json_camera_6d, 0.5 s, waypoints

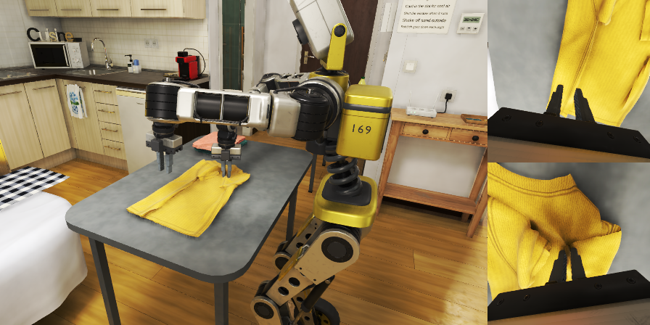R -68 46 1178, -2 91 41, 100 4 -4, 10. L -264 19 1002, -8 90 44, 90 25 -35, 22. Base. Camera 545, 2 -91 -41
{"right": {"position": [-0.068, 0.046, 1.178], "rotation": [0.053, -0.406, 0.912, 0.998, 0.043, -0.039], "gripper": 0.010}, "left": {"position": [-0.264, 0.019, 1.002], "rotation": [0.427, -0.364, 0.828, 0.901, 0.253, -0.353], "gripper": 0.022}, "base": [0.000, 0.000, 0.000]}

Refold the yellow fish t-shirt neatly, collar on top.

{"right": {"position": [-0.068, 0.046, 1.178], "rotation": [0.054, -0.406, 0.912, 0.998, 0.043, -0.040], "gripper": 0.000}, "left": {"position": [-0.264, 0.019, 1.002], "rotation": [0.427, -0.364, 0.828, 0.901, 0.253, -0.354], "gripper": 0.022}, "base": [0.000, 0.000, 0.000]}
